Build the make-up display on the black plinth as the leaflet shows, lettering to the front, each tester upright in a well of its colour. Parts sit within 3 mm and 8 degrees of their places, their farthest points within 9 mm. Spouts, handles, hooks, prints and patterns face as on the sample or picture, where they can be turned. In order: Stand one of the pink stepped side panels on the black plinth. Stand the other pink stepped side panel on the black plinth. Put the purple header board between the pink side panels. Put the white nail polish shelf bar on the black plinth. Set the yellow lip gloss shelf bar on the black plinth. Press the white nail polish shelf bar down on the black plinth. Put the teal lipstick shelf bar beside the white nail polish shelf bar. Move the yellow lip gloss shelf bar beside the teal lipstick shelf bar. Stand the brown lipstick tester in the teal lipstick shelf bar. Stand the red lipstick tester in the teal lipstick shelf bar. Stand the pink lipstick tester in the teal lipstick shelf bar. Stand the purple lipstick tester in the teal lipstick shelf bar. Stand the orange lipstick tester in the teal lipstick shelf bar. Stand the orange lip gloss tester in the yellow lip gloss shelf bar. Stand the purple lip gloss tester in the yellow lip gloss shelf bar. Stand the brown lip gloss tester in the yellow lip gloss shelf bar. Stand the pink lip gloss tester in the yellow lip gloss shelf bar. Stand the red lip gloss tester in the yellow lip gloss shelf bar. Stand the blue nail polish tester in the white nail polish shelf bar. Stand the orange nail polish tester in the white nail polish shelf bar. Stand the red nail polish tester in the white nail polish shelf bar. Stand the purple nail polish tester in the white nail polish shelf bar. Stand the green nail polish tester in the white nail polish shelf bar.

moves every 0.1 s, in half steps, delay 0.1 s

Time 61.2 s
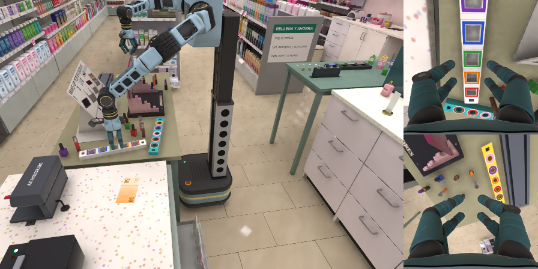C536 R392620632498600500402498520024t519480631i519520631m481520631r481480631e432556698 L413670462500600500465500594054t519535631i519465631m481465631r481535631e472571485

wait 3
L504496504
hold
L504496504
hold
hold
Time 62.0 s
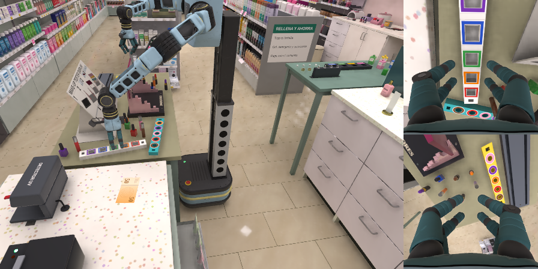C536 R392620632498600500402498520024t519480631i519520631m481520631r481480631e432556698 L413670462499600500465500594054t519535631i519465631m481465631r481535631e472571484

L502512504
L504528506
L504540506500500498500
L502542504
L502532502500500500500
L502520502t500494500i500506500m500506500r500494500
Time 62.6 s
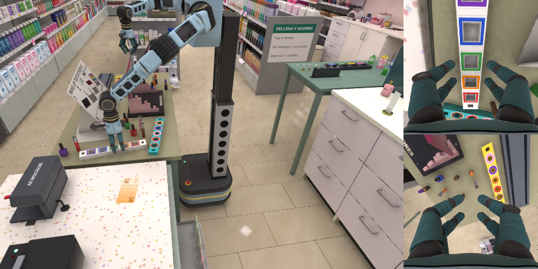C536 R392620632498600500402498520024t519480631i519520631m481520631r481480631e432556698 L413676462500600500465500594054t519535631i519465631m481465631r481535631e470575487

Lt500488500i500512500m500512500r500488500
L502504502t500491500i500509500m500509500r500491500
Lt500491498i500514497m500514497r500486497
Lt500481494i500529489m500530489r500471489
Lt500470487i500544476m500544476r500456476
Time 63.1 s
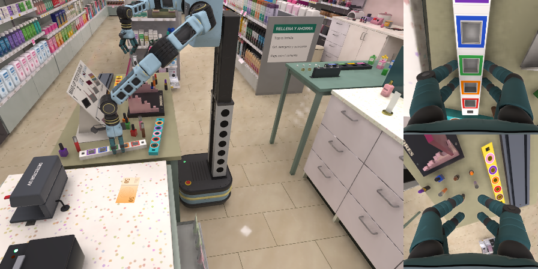C536 R392620632498600500402498520024t519480631i519520631m481520631r481480631e432556698 L413679462500600500465500594038t519527631i519473631m481472631r481527631e469578489

Lt500469485i500546472m500546472r500454473
Li500546473
hold
Lt500470486m500545473
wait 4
L504498502
hold
hold
hold
L504478502
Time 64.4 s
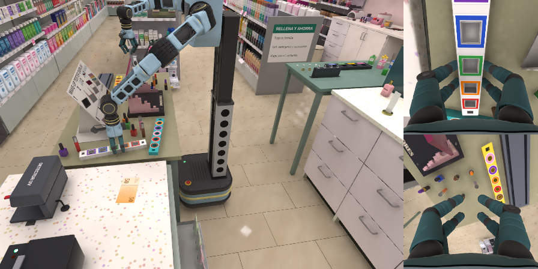C536 R392620632498600500402498520024t519480631i519520631m481520631r481480631e432556698 L413679462500600500465500594035t519525630i519474631m481474631r481525631e469578489

L504456502
L502422500e519434465
L504396502e529422459
L508376506
L514362514
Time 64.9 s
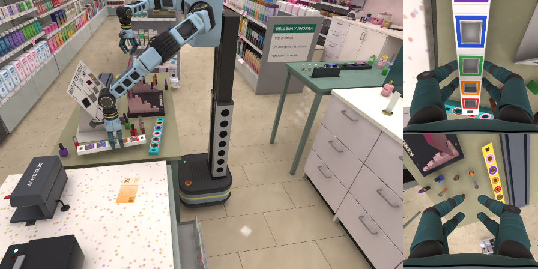C536 R392620632498600501402498520024t519480631i519520631m481520631r481480631e432556698 L413669462500600500465500594035t519525630i519474631m481474631r481525631e472569484

L519356521
L523356529
L527360541500506498500
L532364553502512498500
L536374569502524498500
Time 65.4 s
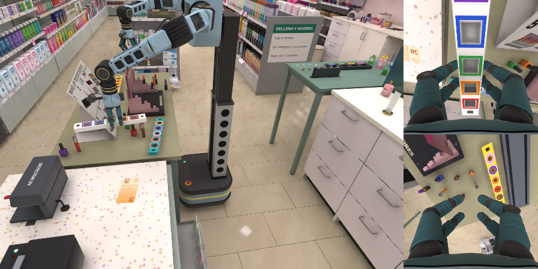C536 R392620632498600500402498520024t519480631i519520631m481520631r481480631e432556698 L416642466499600500466500594035t519525630i519474631m481474631r481525631e486554476

L539384583500536500500
L543402599500544500500
L548416610500548498500
L550434622500550498500
L550446628500550498500
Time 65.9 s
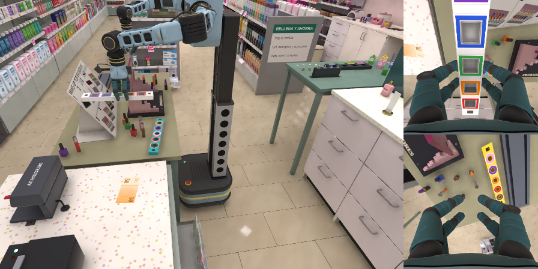C536 R392620632498600500402498520024t519480631i519520631m481520631r481480631e432556698 L424619483499600500489500599035t519525630i519474631m481474631r481525631e499551473

L549458634502550498500e500486502
L547464636502550498500
L545470639502550498500
L543476641502550498500
L541482643502550498500
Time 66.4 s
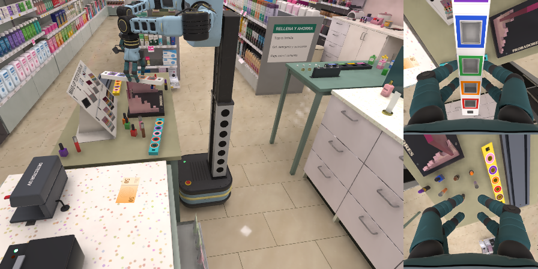C536 R392620632498600501402498520024t519480631i519520631m481520631r481480631e432556697 L433611509499600500524501597035t519525630i519474631m481474631r481525631e500549473

L539488645502550500500e423464523
L535494645502550500500e407458533
L531504645502550500500e394458546
L525526639502548500500e382470558
L521550631502548498500e376486568
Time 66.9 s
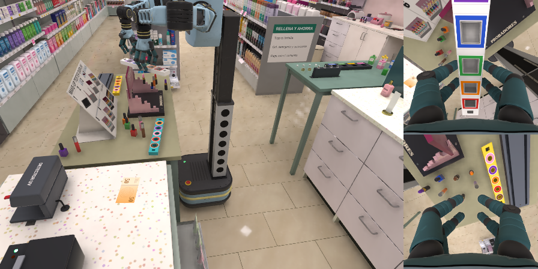C536 R392620632498600501402498520024t519480631i519520631m481520631r481480631e432556697 L440609538499600499556501583035t519525630i519474631m481474631r481525631e484541477

L514576618502550498500e379506576
L508596602502550500500
L501614584502550500500
L496624570504550502500
L492634556504550502500t500471487i500546472m500546472
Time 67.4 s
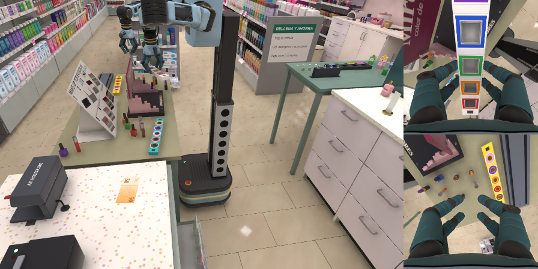C536 R392620632498600500402498520024t519480631i519520631m481520631r481480631e432556698 L441624561500600499580500560035t519525630i519474631m481474631r481525631e460543492

L490638544502550502500
L489632532502548502500e456570562
L489620524502544502500
L491600518502536502500
L492580512502528502500
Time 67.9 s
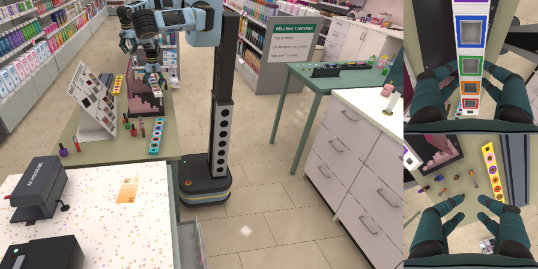C536 R392620632498600500402498520024t519480631i519520631m481520631r481480631e432556698 L439651570500600500595500530035t519525630i519474631m481474631r481525631e449557505

L496550506500518502500
L500526502500510500500
hold
hold
hold
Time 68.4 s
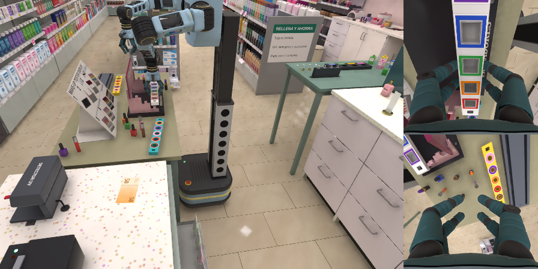C536 R392620633498600500402498520024t519480631i519520631m481520631r481480631e432556698 L438662572500600500598500517035t519525630i519474631m481474631r481525631e447563510

L502498500502500502500
hold
hold
L502498500500500500500
hold
hold
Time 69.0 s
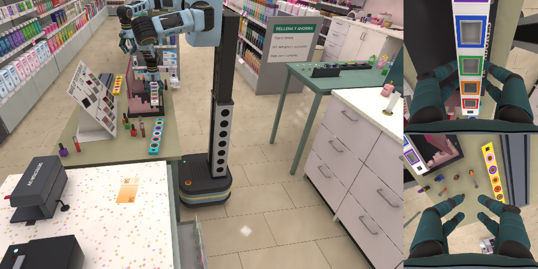C536 R392620632498600500402498520024t519480631i519520631m481520631r481480631e432556698 L438662572499600500599500517035t519525630i519474631m481474631r481525631e447563510

hold
hold
hold
L502498496
hold
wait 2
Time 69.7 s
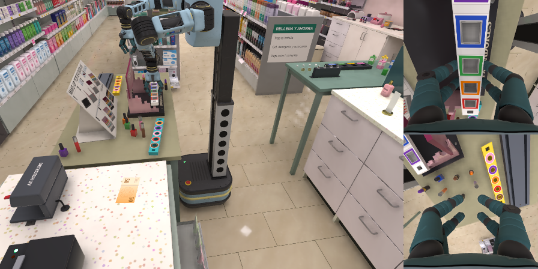C536 R392620632498600500402498520024t519480631i519520631m481520631r481480631e432556698 L437662571500600500599500517035t519525630i519474631m481474631r481525631e447563510

hold
L502502500
L502506500
L500510498
L500510498
L500512498
L500512498
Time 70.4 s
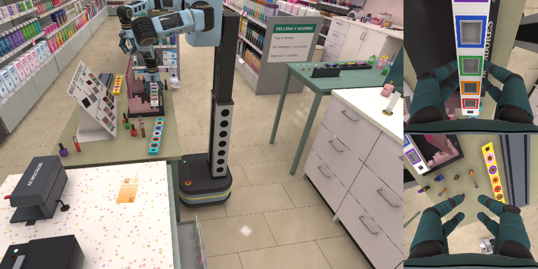C536 R392620633498600500402498520024t519480631i519520631m481520631r481480631e432556698 L437663571500600500599500517035t519525630i519474631m481474631r481525631e447563510

L502512498
L502512498
L504512498
L502512498
L502512498
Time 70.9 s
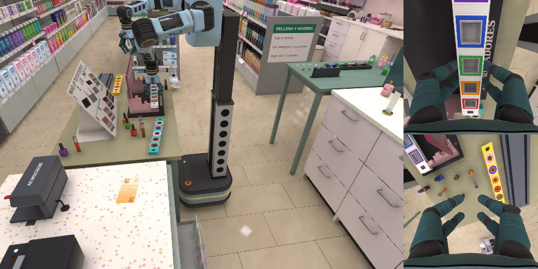C536 R392620633498600500402498520024t519480631i519520631m481520631r481480631e432556698 L437666571500600500599500517035t519525630i519474631m481474631r481525631e447565511

L502514498
L502514498
L504514498
hold
L504502498
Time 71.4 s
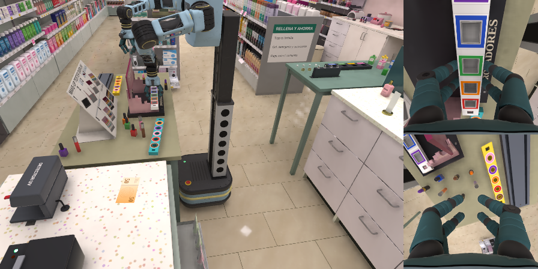C536 R392620633498600500402498520024t519480631i519520631m481520631r481480631e432556698 L437669571500600500599500517035t519525630i519474631m481474631r481525631e447567511

L502500498
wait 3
L504502498
L504506498
L504510498
L504514498
L504518498t500471488
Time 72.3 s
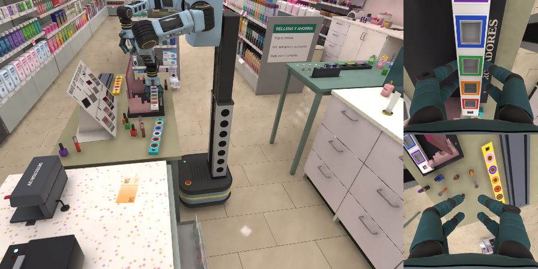C536 R392620633498600500402498520024t519480631i519520631m481520631r481480631e432556698 L437669571499600500599501517035t519525630i519474631m481474631r481525630e447567511

L504522498
L504524498t500470486i500545473m500545473
L504528498502502500500
L504530498e506530502
Le504526504
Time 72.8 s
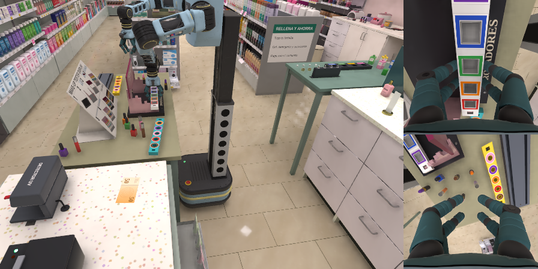C536 R392620633498600500402498520024t519480631i519520631m481520631r481480631e432556697 L437669571499600500599501517034t519525629i519474630m481474630r481525630e447568511

L502528498
R498500498 L500500498
hold
hold
hold
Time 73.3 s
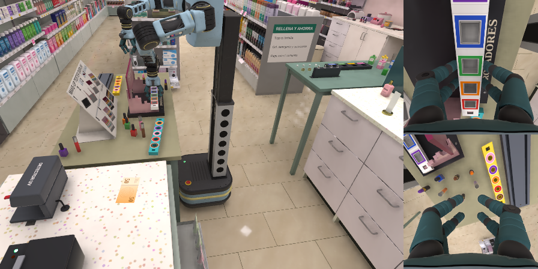C536 R392621633498600500402498520024t519480631i519520631m481520631r481480631e432557697 L437669571499600500599501517034t519524629i519474630m481474630r481525630e448568511

hold
hold
L502502500500500500500t500483494i500528489m500528489r500473489
Lt500498500i500503500m500503500r500497500
L502500500t500502500i500498500m500498500r500502500
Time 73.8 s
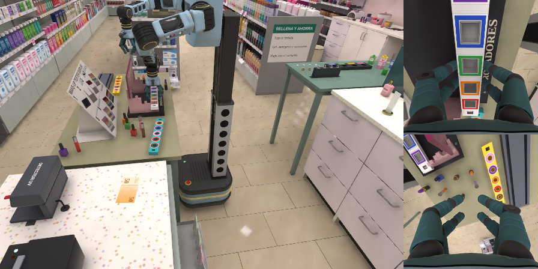C536 R392620633498600500402498520024t519480631i519520631m481520631r481480631e432556697 L437669571499600500599501517035t519525629i519473630m481473630r481525630e448568511

Lt500503500i500496500m500496500r500504500
Lt500507500i500494500m500494500r500507500
L502498498t500503501i500498500m500498500r500503500
L504484498t500513501i500488500m500488500r500513500
L504468498500498500500t500516501i500484500m500484500r500517500
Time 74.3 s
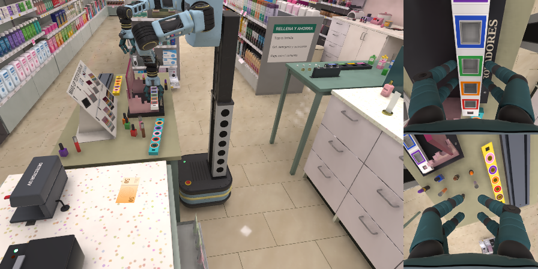C536 R392620632498600500402498520024t519480631i519520631m481520631r481480631e432556698 L437669571499600500599501517047t519531630i519468631m481468631r481531630e448568511

L510462498500486500500
L514466496500472498500t500509500r500510500
L518472491500460498500i500496500m500496500
L519476483500454498500
L519478479500450498500
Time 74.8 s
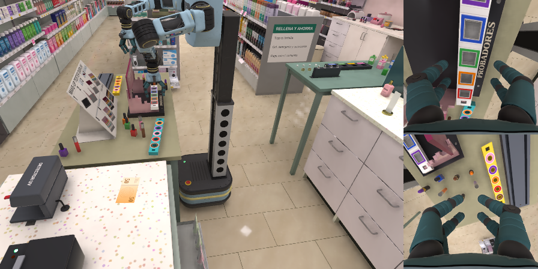C536 R392620633498600500402498520024t519480631i519520631m481520631r481480631e432556698 L439662570500600500595500532079t519548631i519453631m481453631r481547631e448565508

L517480475500450498500
L517482471500450496500
L515484469500450496500e521490467
L515484467500450496500
L513486468498450498500
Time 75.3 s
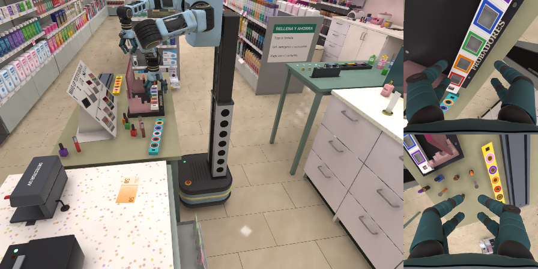C536 R392620632498600500402498520024t519480631i519520631m481520631r481480631e432556698 L442658565502600501578498563079t519548631i519452631m481452631r481548631e453564501

L513488468498450498500
L511490468498450498500
L511490468498450498500
L511490466498450498500
L511490466498450496500
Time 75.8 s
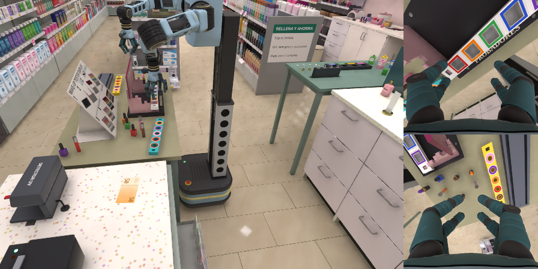C536 R392620632498600500402498520024t519480631i519520631m481520631r481480631e432556698 L444656558503600500548498588079t519548631i519452631m481452631r481548631e459563493

L511492466498450496500
L511492466498450496500
L511494466498452498500
L509492466498452498500
L509492464496452498500
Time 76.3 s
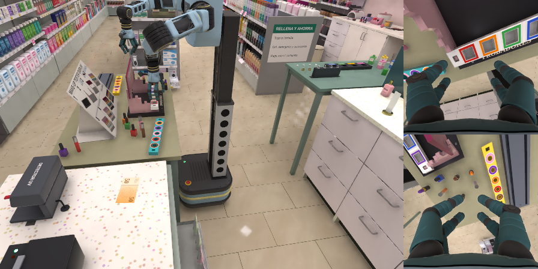C536 R392620632498600500402498520024t519480631i519520631m481520631r481480631e432556698 L445654551505600501518498598079t519548631i519452631m481452631r481548631e464563488

L509494464496450498500e527492479
L509494464496450498500
L509494466496450498500
L509494466496450496500
L509496466496450496500
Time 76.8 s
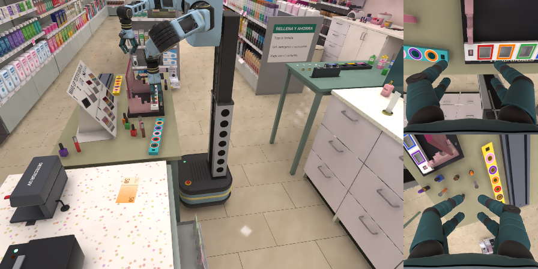C536 R392620632498600500402498520024t519480631i519520631m481520631r481480631e432556697 L447653544506600501482501598079t519548631i519452631m481452631r481548631e471562483

L511496466496450496500
L511496466496452498500
L509496466496452498500
L509496464496450498500
L509498464496450498500
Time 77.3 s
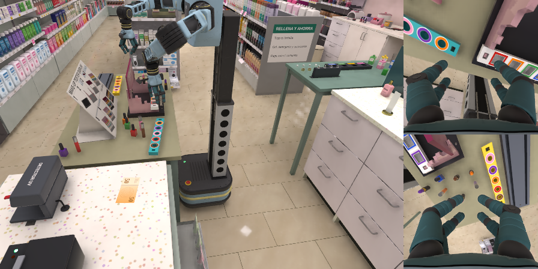C536 R392620632498600500402498520024t519480631i519520631m481520631r481480631e432556697 L448652537508600501450504586079t519548631i519452631m481452631r481548631e478561479

L509498466496450496500
L509498466494450496500
L509498466494450496500
L509498466494450498500
L509500466494452498500
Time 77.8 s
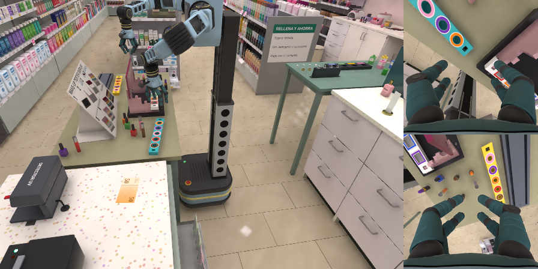C536 R392620632498600500402498520024t519480631i519520631m481520631r481480631e432556697 L450652530510599501423508563079t519548631i519452631m481452631r481548631e485561476

L511500466494452498500
L511500466494452498500e524494493
L509500466494450498500e524494493
L509502466494450496500e522494493
L507502466494450496500e522494493
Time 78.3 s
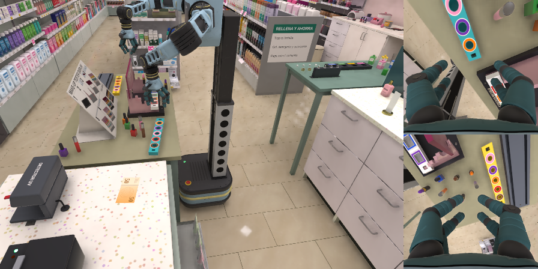C536 R392620632498600500402498520024t519480631i519520631m481520631r481480631e432556697 L451652522511599501406511532079t519548631i519452631m481452631r481548631e491561474

L509502466494452496500
L509502466494452498500
L509504466492452498500
L509504466492450498500
L509504466492450496500
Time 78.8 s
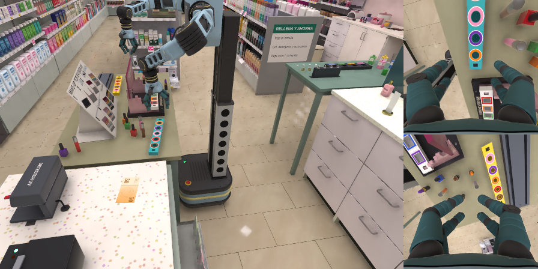C536 R392620632498600500402498520024t519480631i519520631m481520631r481480631e432556697 L452653515513599501401513497079t519548631i519452631m481452631r481548631e497560473

L509504466494450496500
L509504466492452498500
L509506466492452498500
L509508466492452498500
L509508466492450496500
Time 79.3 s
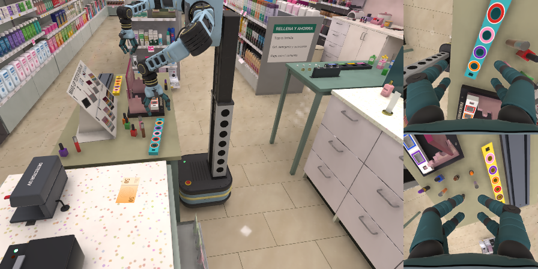C536 R392620632498600500402498520024t519480631i519520631m481520631r481480631e432556697 L454654508515599501408514463079t519548631i519452631m481452631r481548631e501560472

L509508468492450496500
L509510468492450498500
R502500502 L509512468492452498500
L509512470492452498500
L509514470490452496500
